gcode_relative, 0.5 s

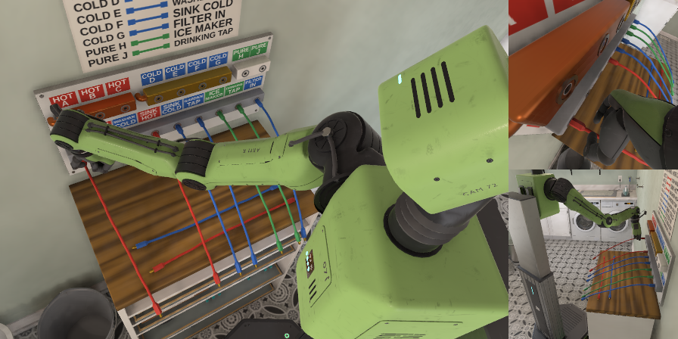R 601 -414 1033, 48 6 -87, -74 -51 -44, 9, tips 17 30 106, 17 65 108, 7 43 74, -10 40 66. Base. Camera 282 200 1904, -11 -59 -80, -99 2 13

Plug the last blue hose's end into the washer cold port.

G91 G1 X-14.5 Y-2.8 Z24.8 A-1.2 B0.9 C0.0 S9.0
